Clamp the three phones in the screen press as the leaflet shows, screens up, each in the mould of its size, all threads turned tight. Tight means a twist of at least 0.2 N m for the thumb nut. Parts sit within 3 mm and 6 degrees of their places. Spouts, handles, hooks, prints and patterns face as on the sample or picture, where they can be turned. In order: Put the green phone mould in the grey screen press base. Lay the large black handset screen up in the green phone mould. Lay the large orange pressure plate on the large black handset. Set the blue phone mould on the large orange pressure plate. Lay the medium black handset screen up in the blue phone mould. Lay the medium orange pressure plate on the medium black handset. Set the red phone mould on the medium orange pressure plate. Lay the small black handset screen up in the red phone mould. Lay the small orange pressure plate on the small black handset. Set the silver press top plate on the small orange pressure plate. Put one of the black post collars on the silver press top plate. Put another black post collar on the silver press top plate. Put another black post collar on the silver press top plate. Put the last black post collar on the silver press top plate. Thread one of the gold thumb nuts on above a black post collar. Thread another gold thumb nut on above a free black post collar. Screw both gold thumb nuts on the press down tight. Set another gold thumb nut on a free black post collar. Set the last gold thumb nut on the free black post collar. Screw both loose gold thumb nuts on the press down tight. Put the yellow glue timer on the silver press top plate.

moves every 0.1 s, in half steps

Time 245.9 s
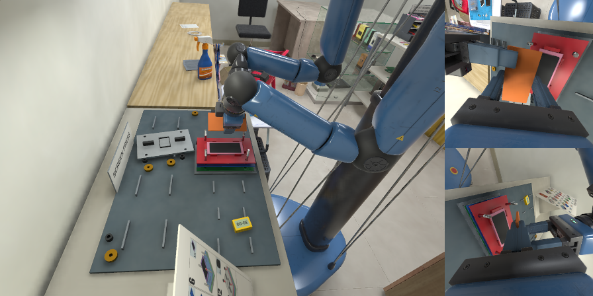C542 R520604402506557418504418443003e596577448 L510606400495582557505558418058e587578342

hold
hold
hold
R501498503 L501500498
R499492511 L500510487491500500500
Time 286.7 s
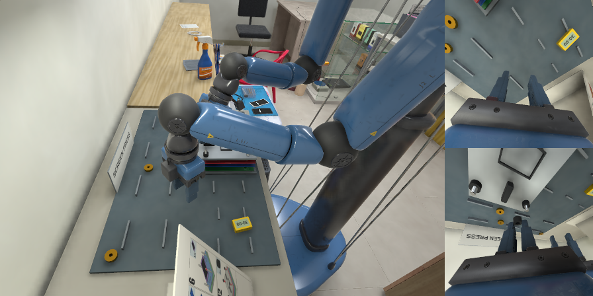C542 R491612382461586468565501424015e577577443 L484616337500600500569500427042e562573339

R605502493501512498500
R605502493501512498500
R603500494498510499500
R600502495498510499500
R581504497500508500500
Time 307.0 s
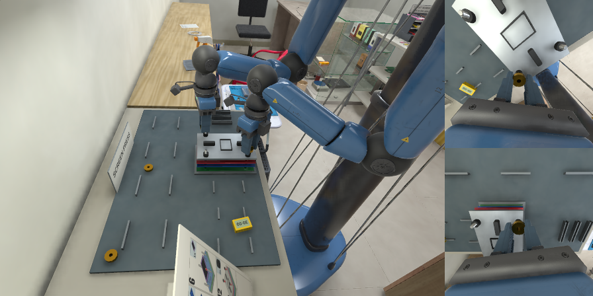C542 R491618405500600500475500597026e563575438 L528619382500600500570500572026e593578340

R506506505
R505506503
R506506501
R507506499
R506506496
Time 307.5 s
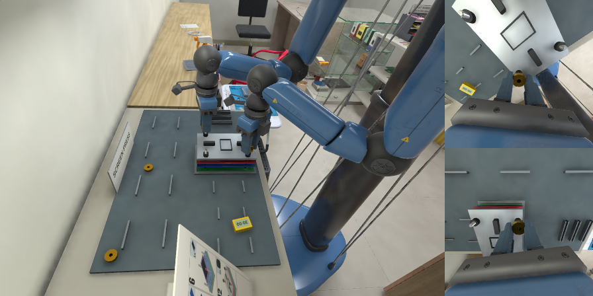C542 R492618406499600500475500597026e564575438 L528619382500600500570500572026e593578340

hold
R502506496
R502502501
R502502501
R502504501
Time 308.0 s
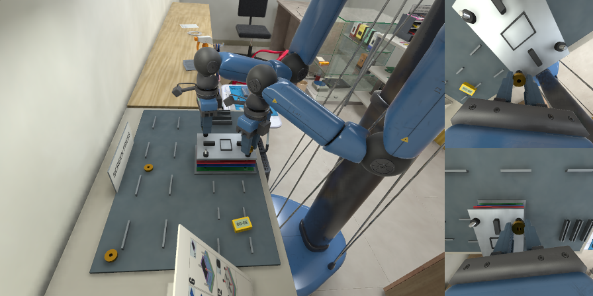C542 R493619405500600500475500597026e564575438 L528619382501600500570500572026e593578340

R502504501499500502500 L502500501
R502506501
R500506500
R500506500500500500500
R500504500499500502500
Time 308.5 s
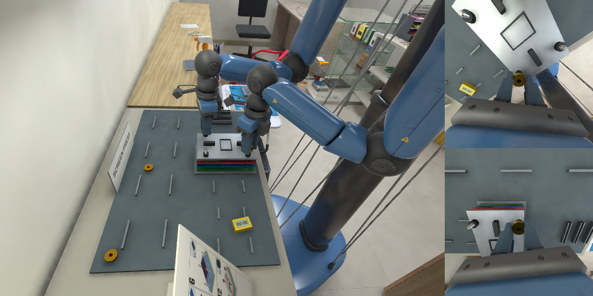C542 R493621405499600500475500597026e565575439 L528619382500600500570500572026e593578340

R500504500
R500506500499502502500
hold
R500508500499500502500
hold
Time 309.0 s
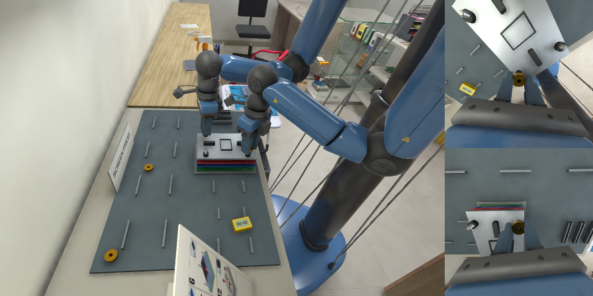C542 R492621405498600500476500597026e565575439 L528619382500600500570500572026e593578340

R500506500
R500506500500500500500
hold
R500500500 L500500500
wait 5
R500500500501500498500 L500506500
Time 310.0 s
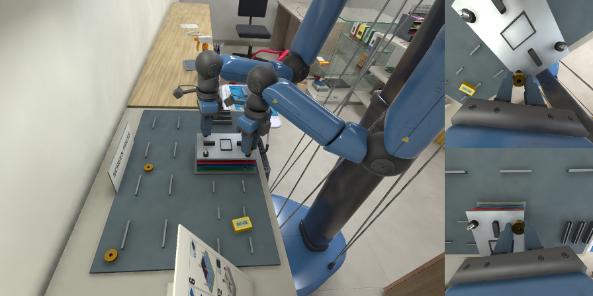C542 R492621405498600500476500597026e565575439 L528619382500600500570500572026e593578340

R500500500502506496500 L500512500500508500500
R500500500500544496500 L500510500500546500500
R500500500501588498500 L500504500500588500500
R500500500501608498500 L500500500500606500500
R500500500500610500500 L500500500500610500500
